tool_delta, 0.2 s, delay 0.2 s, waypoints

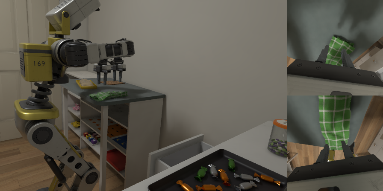R -263 236 1295, 0 100 0, 89 0 -45, 40. L -180 236 1453, 1 100 0, 89 -1 -46, 40. Base. Camera 1142, 2 23 97, 100 -7 0

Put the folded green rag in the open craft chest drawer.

R484443524500500520500 L486474525501499519503 B499500500
